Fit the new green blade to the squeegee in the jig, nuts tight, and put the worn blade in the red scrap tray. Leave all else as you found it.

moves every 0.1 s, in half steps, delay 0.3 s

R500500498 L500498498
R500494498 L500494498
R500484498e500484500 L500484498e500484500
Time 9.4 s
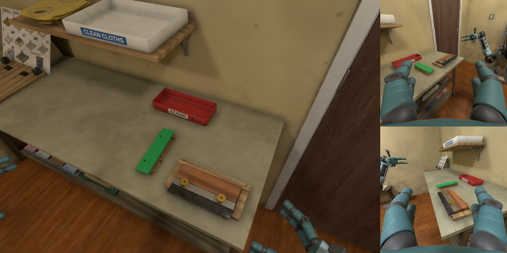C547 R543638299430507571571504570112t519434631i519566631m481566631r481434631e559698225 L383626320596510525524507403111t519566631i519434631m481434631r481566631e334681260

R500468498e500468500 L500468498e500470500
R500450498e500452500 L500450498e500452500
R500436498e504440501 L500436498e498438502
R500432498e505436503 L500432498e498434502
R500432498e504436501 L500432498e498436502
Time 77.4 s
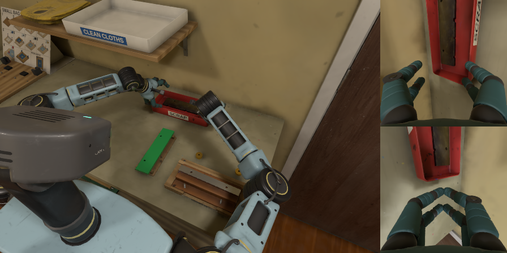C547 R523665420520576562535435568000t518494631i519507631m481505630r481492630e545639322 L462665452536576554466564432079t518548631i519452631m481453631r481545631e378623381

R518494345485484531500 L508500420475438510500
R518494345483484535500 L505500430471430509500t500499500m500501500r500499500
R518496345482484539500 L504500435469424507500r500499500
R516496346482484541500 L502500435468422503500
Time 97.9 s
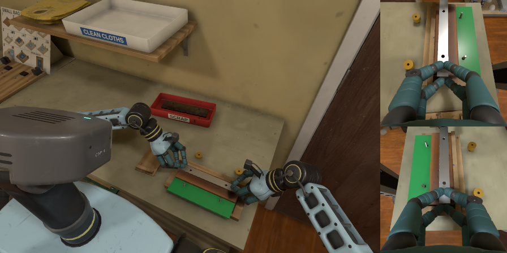C547 R534670341445579528545500589000t519494631i519507630m481506629r481494629e572624250 L486670366554579472455500411000t518506630i519493631m481495630r481508630e381641379

Rr500501499
hold
Rm500499499 Lr500498499
hold
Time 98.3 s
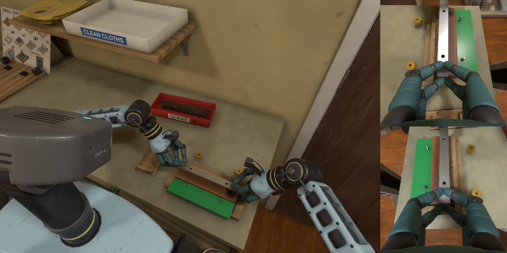C547 R534667341445579528545500589000t519494630i519507630m481506630r481494630e572624250 L486668365554579473455500411000t518506630i519493630m481495630r481508630e381640380

hold
Rt500502500i500497499m500499500r500501500 Lm500503499
hold
hold
Rt500502499
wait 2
R489500496 L500498488
R486500488 L495498481
R480500475 L489498467
R474498464500498500500 L483498456
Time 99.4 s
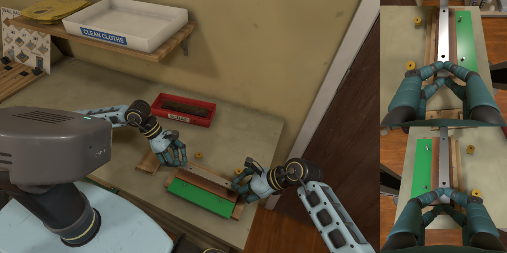C547 R534667341445579528545500589000t519494630i519508630m481506629r481493629e572624250 L486667365554579473455500411000t518506630i519493630m481495630r481508630e381640380

R469498454 L479500447
R468500450 L479500445
R471502456500498502500 L482502448500500498500
R476504465 L485504458
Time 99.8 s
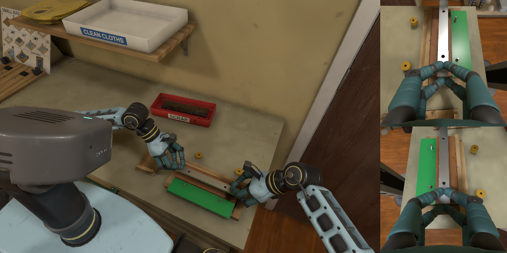C547 R532667337445579528545500589000t519494630i519508630m481506629r481493629e571621247 L484667361554579473455500411000t518506630i519493630m481496630r481509630e380640379

R482508478 L491508471
R486512490m500499500 L497512482
R489516496m500499500 L500516490
R491518497i500496499m500499500 L501518494
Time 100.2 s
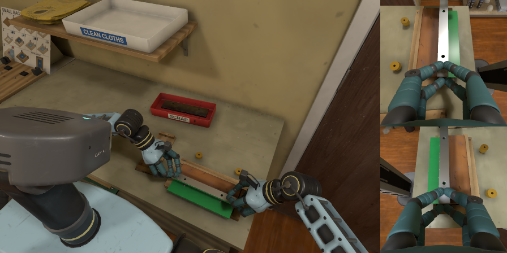C547 R529667331445579527544500590000t519494630i519508630m481506629r481493629e568615241 L481668354555579473456500410000t518506630i519493630m481496630r481509630e377640379

R492520499m500499500 L501518494
R492520499t500502499m500500499 L501520494r500498499
R492518501m500500499 L503516495m500502499
R492514501m500499500 L503514495
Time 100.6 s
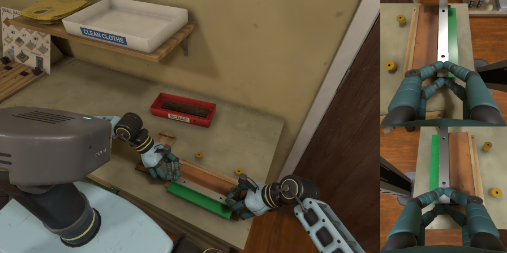C547 R529670330445579527544500590000t519494630i519507630m481506629r481493629e568614240 L481670353554579473456500410000t518506630i519493630m481496630r481509630e376641378

Rm500499500
hold
hold
R492500499
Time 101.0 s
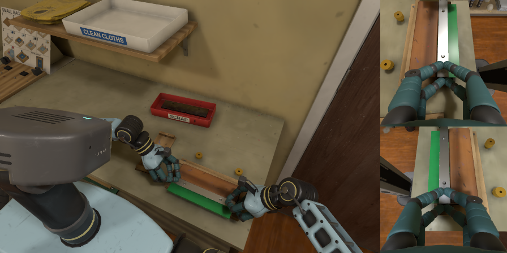C547 R529673330445579527544500590000t519494630i519507630m481507629r481494629e568615240 L481673353554579473455500410000t518506630i519493630m481496630r481509630e376642377

hold
Rr500499500
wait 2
R494500499t500500499i500499499m500502501r500498501 L499500496t500501500i500501499m500499500r500499500
R498498498t500491501i500508500m500511502r500490502 L498498498t500510501i500492501m500490502r500508502
R501492496t500482501i500517501m500521503r500481503 L494492501498498498500t500520501i500482501m500479502r500517502
R505484495502498500500t500481501i500519501m500522502r500479502 L490484504498496500500t500520500i500480501m500477501r500520501
R508476501501496496500m500519502r500486501 L494476511493484507500m500479500r500514500
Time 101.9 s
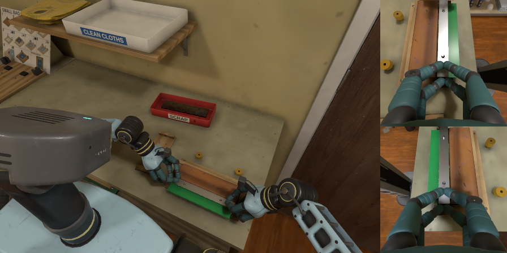C547 R529673330445579527544500590000t519494630i519507630m481506629r481493629e568615240 L481673353554579473455500410000t518506630i519493630m481496629r481509629e376642377

R511470508502492490500i500507500m500509500 L499470520486472516500t500505500i500493500m500490500r500506500
R513470520501486482500m500502500r500498500 L509470533476450530500t500501500m500497500
R515472530502480473500m500498500r500501500 L519474544468430541500t500499500m500501500
R514478538501474467500t500501500r500501500 L524480549463412548500i500501500m500502500r500499500
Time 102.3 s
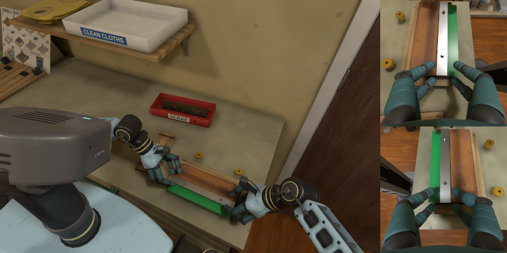C547 R529671329445579527544500590034t519475631i519524631m481526631r481474631e568614240 L480671354555579473458499409036t518527631i519475631m481475631r481526631e375641377

R515482544500472464500i500499500 L526484553462398553500
R512488549500470462500m500499500 L528488550466390554500
R508492551498468462500r500501500 L531492544470386553500t500499500m500501500
R502496554496468460500m500499500 L534496537478384552500i500501500m500501500r500499500
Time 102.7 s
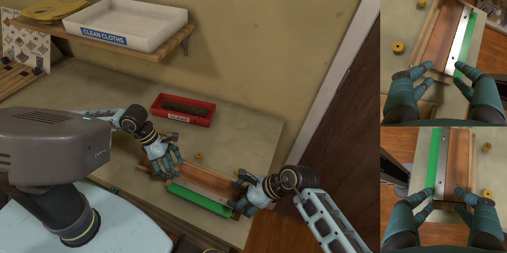C547 R532667333452585522534494594038t519473631i519527631m481528631r481473631e570619245 L482667360547585477491479403038t518527631i519473631m481472631r481528631e382638380

R499498557494468460500 L539500530483384549500m500501500
R493502560494468460500 L542500524489382546500
R491504560492466461500 L544502519493380544500
R491506560490466463500e482510616 L545502517498382541500
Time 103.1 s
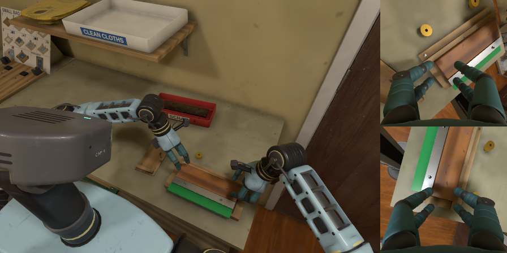C547 R534666341467593515516490598036t519474631i519526631m481527631r481473631e573631261 L487666368532594484553469421037t518527631i519473631m481473631r481527631e395633383

R495508559488468465500e480492606 L546506519504386536500
R503514558489470471500e481480588 L545512527507396529500e587472476
R511522557492474477500e484476567 L542520534507410521500
R519528554496480485500e489474546 L535526541506428513500
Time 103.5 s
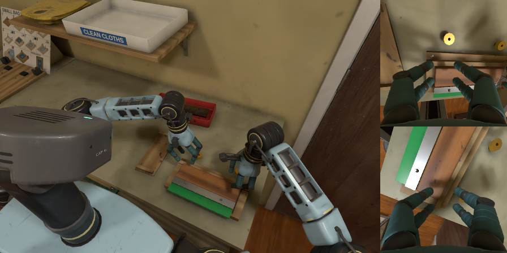C547 R534667350485599506496493600036t519474631i519526631m481527631r481473631e571637281 L493667372514599493595485472036t518526631i519474631m481473631r481526631e411627383

R524530547499484492500e492480530 L527530544503444506500
R522526537501490496500e495486519 L518528538502462502500
R516520526502492498500 L511522529502476500500
L506512515
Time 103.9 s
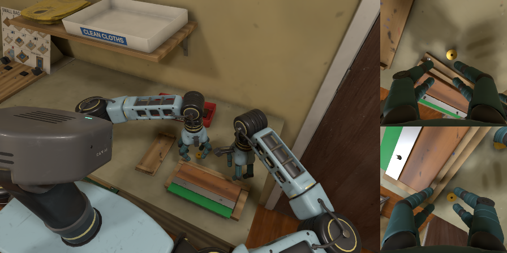C547 R536670359498600500481500598036t519474631i519526631m481527631r481473631e569634293 L500670377501600499597499523036t518526631i519474631m481473631r481526631e424624379

R503504506
hold
L498500500
hold
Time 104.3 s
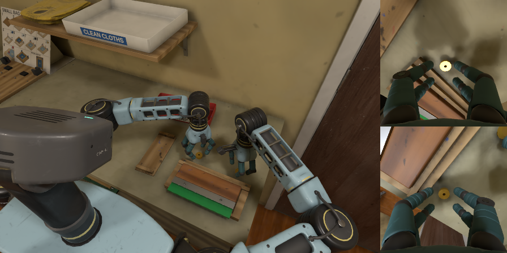C547 R539674365500600500476500597036t519474631i519526631m481527631r481473631e568632295 L503674383499600500592501539036t518526631i519474631m481473631r481526631e427625377

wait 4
L498498498
hold
hold
R498502498t500506500i500495500m500495500r500506500 L498500498t500495500i500505500m500505500r500495500
R498504498 L498504498
R498510498t500506500i500495500m500495500r500506500 L498510498t500495500i500505500r500495500
R498516498t500506500i500495500m500495500r500506500 L498516498t500495500i500505500m500505500r500495500
R498522498t500506500i500495500m500495500r500506500 L498522500t500495500i500505500r500495500
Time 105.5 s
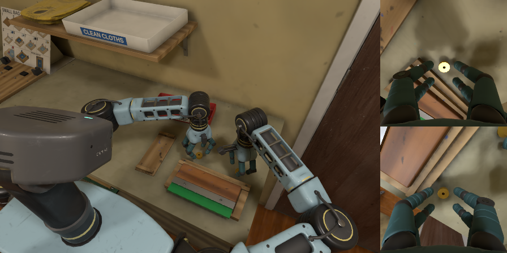C547 R539674365500600500476500597034t519475631i519525631m481526631r481475631e568632295 L503674383500600500592500540034t518525631i519475631m481474631r481525631e427625377

R498526498t500506500i500495500m500495500r500506500 L498526500t500495500i500505500m500504500r500495500
R496526499t500506500i500495500m500495500r500506500 L498526500t500495500i500505500m500504500r500495500
R495522497t500506500i500495500m500495500r500506500 L498524500t500495500i500505500m500504500r500495500
R497516496t500506500i500495500m500495500r500506500 L498516500t500495500i500505500m500504500r500495500
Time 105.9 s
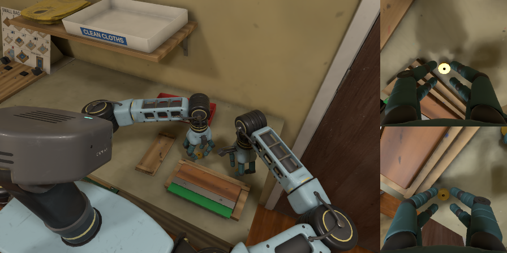C547 R539676365500600500476500597019t519483631i519519631m481519631r481482631e568633295 L503676383500600500592500540021t518518631i519481631m481480631r481519631e427626377

R498510498t500506500i500495500m500495500r500506500 L498510498t500495500i500505500m500504500r500495500
Rt500505500i500495500m500495500r500506500 L498504498t500495500i500505500m500504500r500495500
Ri500495500m500495500r500505500 Lt500495500i500505500m500504500r500495500
Ri500495500m500495500 Lt500495500i500505500m500504500r500495500
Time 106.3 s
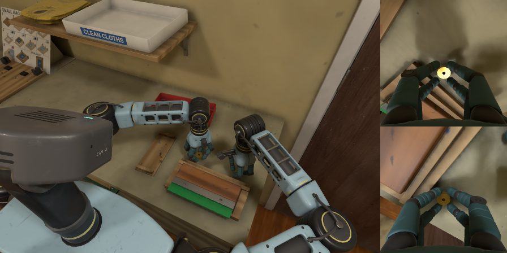C547 R539680365500600500476500597006t519491631i519513631m481514631r481489631e568634294 L503680383500600500592500540009t518512631i519487631m481485631r481514631e427628377

Ri500495500m500494500 Li500505500m500504500r500495500
Rt500506497i500492496m500492496r500508496 Lm500504500
R498498498t500508496i500489494m500489494r500513494 Lm500505500
R498496498t500510495i500486493m500487493r500515492 L498496500m500505500
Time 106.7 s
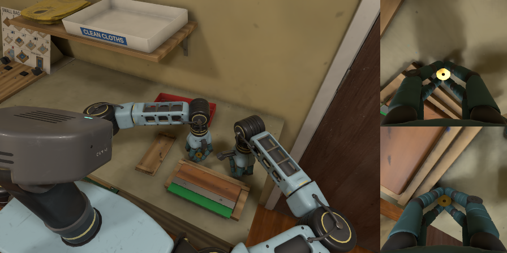C547 R539681365500600500476500597000t519495632i519509632m481509632r481494632e568634294 L503681383500600500592500540000t518507631i519492631m481489631r481508631e427628377

R498490498t500512494i500482491m500483491r500519490 L498492498500498500500t500495498i500509497m500506498r500493497
R495482495 L495482495500488500500t500489495i500517492m500514493r500484492
R493472491500498500500i500486493m500486493r500515492 L492474489500476500500t500485492i500522487m500519489r500478488
R487462482500494500500 L489462480500450498500t500487493i500520488r500482490
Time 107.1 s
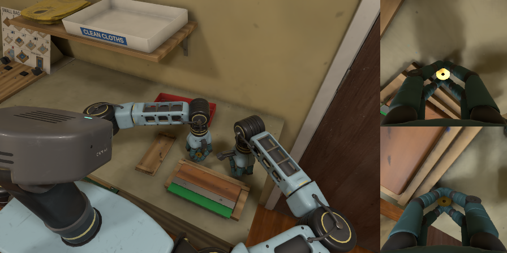C547 R539681365500600500476500597000t519498630i519505630m481504630r481498630e568634294 L503681383500600500592500540000t518506632i519493632m481492632r481506632e427628377

R482452473500488500500 L485454470500426498500t500492496i500512493m500510494r500489494
R474448464500484500500t499508496i500486493m500487493r500514492 L483448458500398498500t500491495i500516491m500513493r500486492
R469448454500482500500i500487493 L478448449500380500500t500489494i500519489m500516491r500483490
R461456447500480500500t499509495i500485492m500485492r500516491 L476454439498368500500t499487493i500522486m500519489r500480488
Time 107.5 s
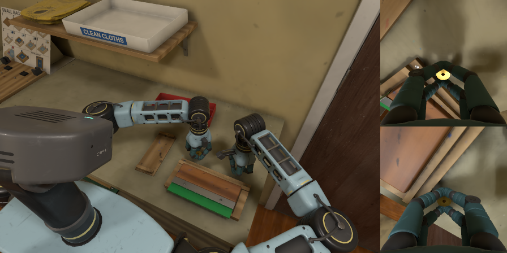C547 R538677364500600500475500597000t519498630i519505630m481504630r481498630e568633294 L503678382500600501587500550000t519503630i519496631m481495630r481501630e426627378

R458466442498480500500t500511494i500482490m500483490r500518489 L473464433498362500500t499486492i500523485m500520488r500479487
R454478438498480500500t500512493i500480488m500481489r500520488 L470478428498360500500
R451488435498480500500r500520487 L470490424498362500500e492500503
R454496436498480500500t499513493m500480488 L472498423498372500500e492492503
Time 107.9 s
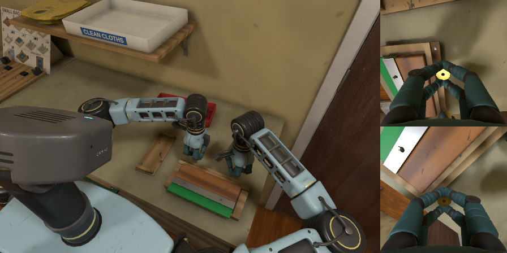C547 R534670357500600501466499594000t519498630i519505630m481504630r481498630e570631291 L500670375500600501544499590000t519502630i519496631m481495630r481501630e424625379

R456500442498482500500r500521487 L473502429498384500500e494490503
R465502455498486500500 L477502445498410500500
R475502470 L484502460498434500500
R485500482 L488500478498462500500
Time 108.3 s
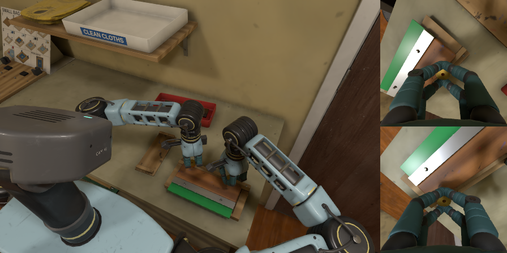C547 R527667348500600500456500590000t520498630i519505630m481504630r481498630e571630287 L496667364500600500472500596000t519502629i519496631m481495630r481501630e422624379

R491498491500498500500 L494500489
R495498495
Rt499508496i500486493m500487493r500514492
hold
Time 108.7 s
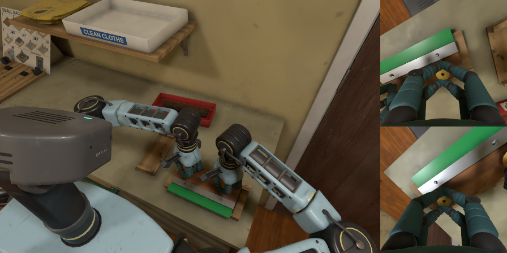C547 R523668342500600500451500587000t519498630i519505630m481504630r481498630e571630286 L494668356500600500436500576000t519502629i519496631m481495630r481501630e422623380

Ri500486492
hold
hold
Rt499509495i500485492m500486492r500515491
Rm500485492r500516491
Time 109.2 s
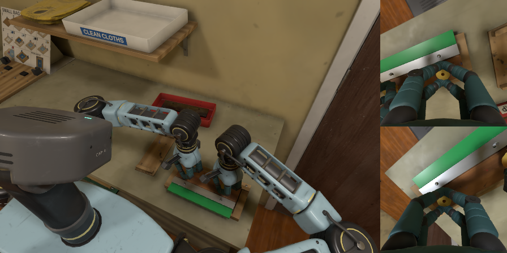C547 R523668341500600500450500587000t519498630i519505630m481504630r481498630e572630285 L494668356500600499433500575000t519502629i519496631m481495630r481501630e422623380

Rt499510495i500484492
Ri500484491m500484491r500517490
Ri500483491
Rt500509496i500486493m500486493r500515492
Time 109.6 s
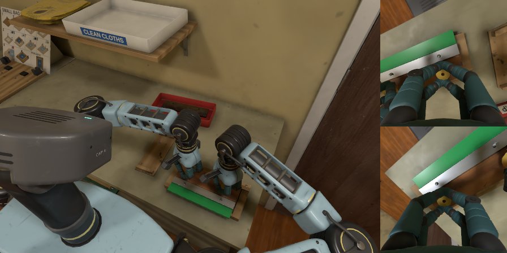C547 R523668341500600500450500587000t519498630i519505630m481504630r481498630e572630285 L494668356500600499433500575000t519502629i519496631m481495630r481501630e422623380

Rt500508496m500487493r500514492 Li500524485
R495498495500498500500i500487493m500488494 L495498495500496500500
R492498489500494500500t499507496i500488494m500489494r500512493 L492498489500492500500
R487498480500490500500m500488494r500513493 L487498480500486500500
R483500470500486500500i500487493 L483500472502482500500
R483502468500484500500t499508496i500486493m500487493r500514492 L481502471500480500500
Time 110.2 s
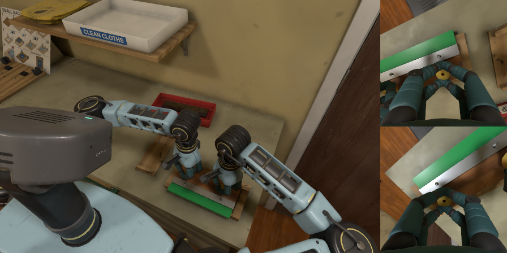C547 R523668341500600500450500586000t520499630i519505630m481504630r481498630e572630285 L493668356500600499433500574000t519502629i519495631m481495630r481501630e422623380

R483504470500486500500i500485492m500486493r500515492 L483504470500482500500
R488506478500490500500 L487506480500486500500
R492508485 L492508487
R495510493i500486493r500514492 L495510493
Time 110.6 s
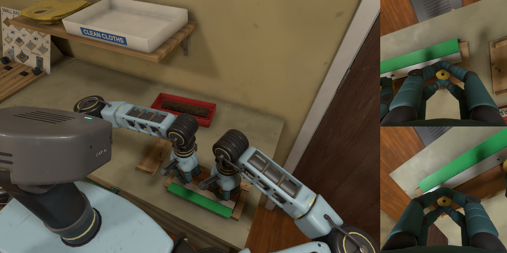C547 R521668337500600500444500583000t519499630i519505630m481504630r481498630e572630284 L491668352500600500426500568000t519502629i519495631m481495630r481501630e421624380

R495510497m500487493 L495510497
Ri500487493r500513492 L498508498
R498504498 L498506498
R498502498r500514492
